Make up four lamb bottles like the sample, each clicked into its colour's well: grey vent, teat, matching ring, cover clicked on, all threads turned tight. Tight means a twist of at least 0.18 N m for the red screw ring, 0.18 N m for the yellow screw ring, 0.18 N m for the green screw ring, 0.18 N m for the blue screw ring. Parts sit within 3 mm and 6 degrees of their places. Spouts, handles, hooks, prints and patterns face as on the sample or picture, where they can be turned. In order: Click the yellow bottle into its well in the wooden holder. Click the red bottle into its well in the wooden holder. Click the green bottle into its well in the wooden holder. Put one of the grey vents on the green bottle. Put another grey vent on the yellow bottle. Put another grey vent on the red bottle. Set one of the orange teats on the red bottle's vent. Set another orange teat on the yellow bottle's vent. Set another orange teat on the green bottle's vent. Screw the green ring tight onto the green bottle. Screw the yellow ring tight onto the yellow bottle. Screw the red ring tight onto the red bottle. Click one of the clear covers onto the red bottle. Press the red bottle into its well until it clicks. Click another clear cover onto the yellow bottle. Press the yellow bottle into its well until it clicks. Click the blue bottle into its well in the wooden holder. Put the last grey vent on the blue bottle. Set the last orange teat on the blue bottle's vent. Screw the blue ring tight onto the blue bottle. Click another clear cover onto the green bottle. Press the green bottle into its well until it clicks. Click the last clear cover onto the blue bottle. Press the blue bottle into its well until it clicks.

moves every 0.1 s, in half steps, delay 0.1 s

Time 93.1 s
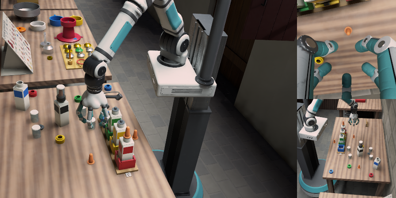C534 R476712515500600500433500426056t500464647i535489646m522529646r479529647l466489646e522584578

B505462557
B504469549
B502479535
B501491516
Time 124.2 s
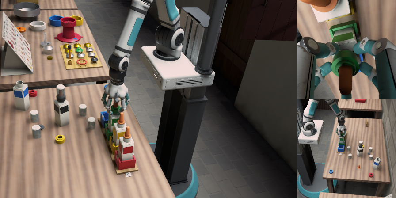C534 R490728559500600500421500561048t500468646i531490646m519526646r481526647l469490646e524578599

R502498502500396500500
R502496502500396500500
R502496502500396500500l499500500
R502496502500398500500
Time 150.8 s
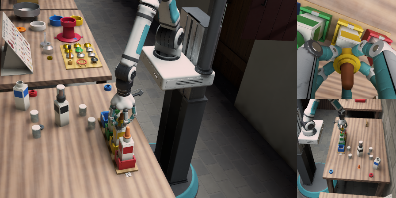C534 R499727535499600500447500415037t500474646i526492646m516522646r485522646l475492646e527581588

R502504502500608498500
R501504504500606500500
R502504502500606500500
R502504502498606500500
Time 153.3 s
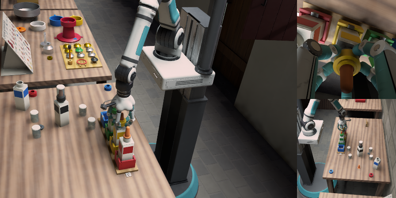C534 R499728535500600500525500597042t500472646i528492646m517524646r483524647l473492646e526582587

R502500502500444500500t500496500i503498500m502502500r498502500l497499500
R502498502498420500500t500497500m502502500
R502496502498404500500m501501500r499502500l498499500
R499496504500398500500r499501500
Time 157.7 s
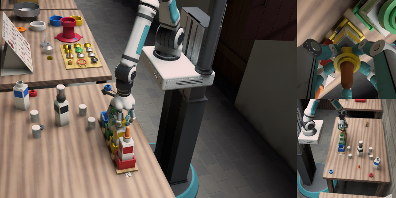C534 R499727535500600500600500494038t500472646i527491646m516522646r485521646l475493646e527581588

R501502504500604500500t500515493r513482489
R501502504500606500500m488483490l519504490
R501502504500606498500
R504502503500604498500
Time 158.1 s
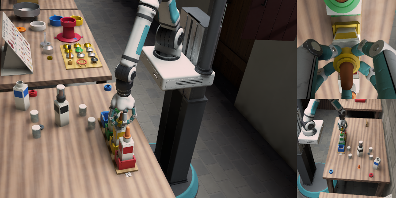C534 R498727535500600500557500418037t500473646i526491646m516522646r485521646l475493646e527582588

R504502503500604500500
R503502505500606500500
R504502503500606500500
R504502503500606500500
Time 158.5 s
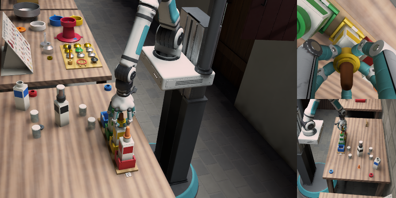C534 R498727535500600500481500402037t500472646i526491646m516522646r485521646l474493646e527582588

R504500503500606500500
R504502503498604500500
R504502503498604500500
R504500503500606500500
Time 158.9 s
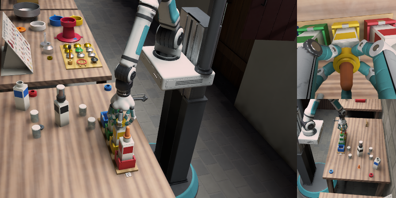C534 R498727535500600500423500437037t500473646i526491646m515522646r485521646l474493646e527582588

R504502503500606500500
R504502501498604500500i481506491m487484490r512481489
R504500501498604500500
R502500500500606500500
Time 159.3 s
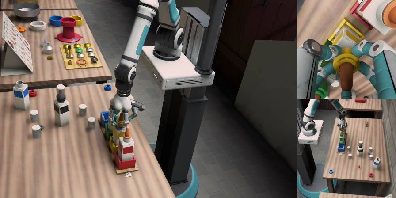C534 R498727536500600500401500511037t500473646i526492646m515522646r484521646l475493646e527582588

R502502500500606500500
R502502500498606500500
R502500500498604500500
R502500500500604500500
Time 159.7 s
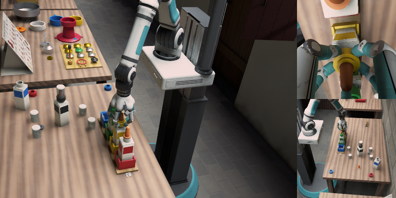C534 R498727536500600500439500579037t500473646i526492646m515522646r484521646l475492646e527582588

R502502500500606500500
R502502500500596500500
R502500500500580500500
R502500500500554500500
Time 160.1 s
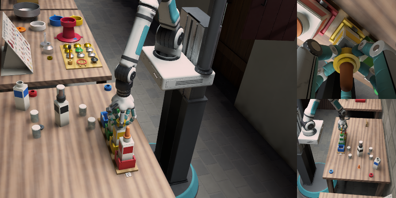C534 R499727535500600500509500600037t500473646i526492646m515522646r484521646l475492646e527582588

R502500502500524502500
hold
hold
Ri481504491m489483491r513483490l517505492
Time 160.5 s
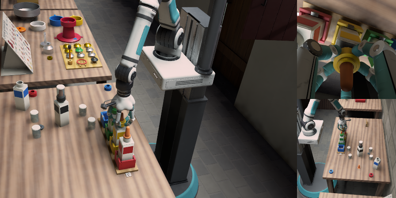C534 R499727535500600500526500597037t500472646i526492646m515522646r484521646l475492646e527582588

R502502500500500500500t500507497i491502496m495492496r506491495l509503496
R502502500500502500500t500499500i500501500m499500500r500499500l501500500
R500504502i501500500m500501500r499500500l499500500
Rt500499500r499500500
R500504502500496500500r499500500l499499500
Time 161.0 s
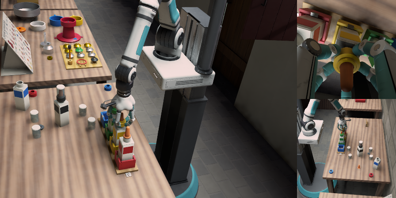C534 R499728535500600500527500596041t500470646i528491646m516524647r483522647l473492646e527582587

R500504502498488500500t500499500i501500500m501501500r499501500l499499500
R502502502498468500500t500497500i503499500m502502500r498502500l497499500
R502500502500446500500t500497500m502502500r499503500
R502498500500424500500t500498500r499502500
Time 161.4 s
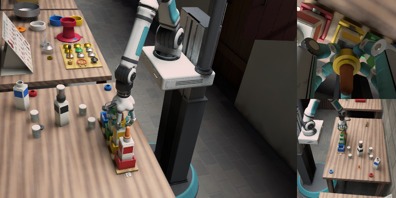C534 R499729535500600500497500600046t500468646i531491646m517525647r481524647l471491646e526582587

R500496500500408500500m501501500r499503500l499499500
R500496502500400500500m501501500l499499500
R500496502500398500500i500499500m501501500
R502496502500398500500
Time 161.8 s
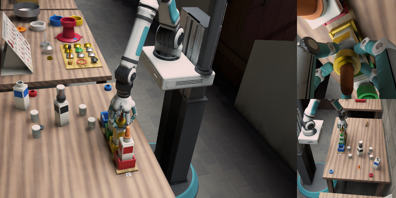C534 R499728535500600500436500577049t500467646i531490646m518526647r481526647l470490646e526582587

R502496502498398500500m501500500
R502498502500398500500l499500500
R499498504500398500500
R500496502500398500500
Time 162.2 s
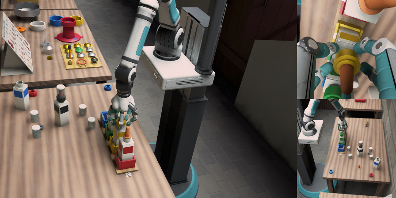C534 R499728535500600500401500510049t500467646i531490646m519526647r481526647l469490646e527582587

R502496502500398500500
R502496502500398500500
R502496502500400500500
R500496502500400500500
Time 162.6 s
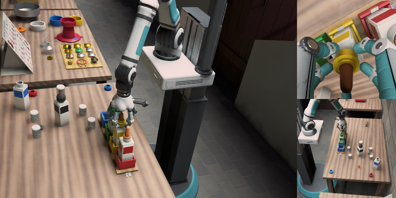C534 R499727535500600500422500438049t500467646i531490646m519526647r481526647l469490646e527582588

R502498502500398500500
R502498502500398500500
R502496502500398500500
R500496502500398500500
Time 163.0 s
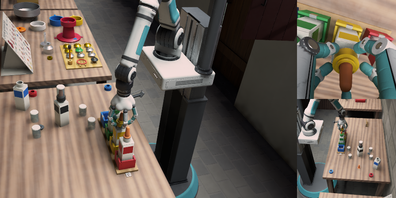C534 R499727535500600500487500401049t500467646i531490646m519526647r481526647l469490646e527582588

R499496504500398500500
R501498504500402500500
R502498502500416500500
R502496502500436500500
